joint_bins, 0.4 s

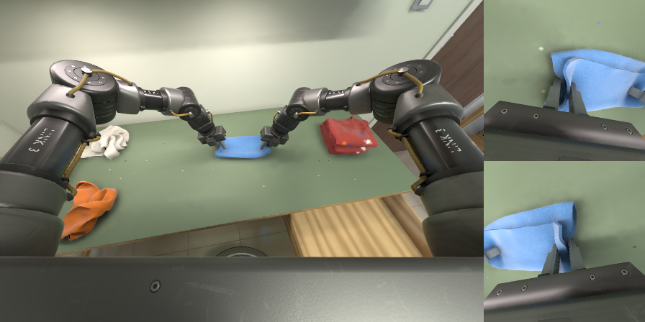R joints 93 16 -125 79 -38 9 -24, 622 -108 800, 14 30 -94, 4 -95 -30, 18. L joints 93 15 -124 77 -38 10 -24, 625 99 799, 13 -30 -94, -5 -95 30, 16. Torso joints 699. Base. Head 0 54. Camera 122 0 1385, 58 0 -81, 0 -100 0

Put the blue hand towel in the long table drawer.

126 130 130 127 131 132 126 18 127 129 130 127 131 132 126 11 128 128 128 128 128 128
